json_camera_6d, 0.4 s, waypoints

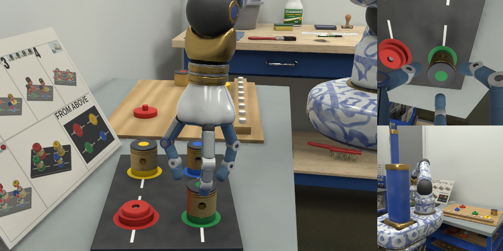R 20 80 708, -6 96 26, 91 16 -39, 61, tips 0 -39 147, 33 20 147, -32 19 147. Base. Camera 399, 0 -94 -34
{"arm": {"position": [0.020, 0.080, 0.708], "rotation": [0.418, -0.215, 0.883, 0.907, 0.158, -0.391], "gripper": 0.061, "thumb": [0.000, -0.039, 0.147], "index": [0.033, 0.020, 0.147], "middle": [-0.032, 0.019, 0.147]}, "base": [0.000, 0.000, 0.000]}

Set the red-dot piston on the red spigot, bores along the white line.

{"arm": {"position": [0.018, -0.006, 0.720], "rotation": [0.606, -0.202, 0.769, 0.793, 0.224, -0.566], "gripper": 0.075, "thumb": [0.000, -0.046, 0.147], "index": [0.040, 0.023, 0.147], "middle": [-0.039, 0.023, 0.147]}, "base": [0.000, 0.000, 0.000]}
